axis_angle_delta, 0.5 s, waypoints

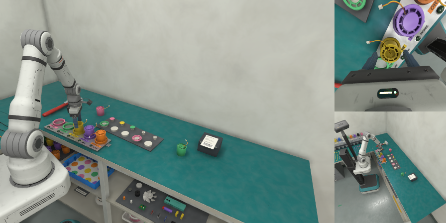R 411 279 80, 0 0 -100, -67 -75 0, 74. Base. Camera -89 -823 807, 68 55 -48, 66 -75 7

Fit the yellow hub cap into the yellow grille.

position: 1.5 -0.7 1.9; rotation: -0.01 0.00 1.00 3.8
base: 0.0 0.0 0.0
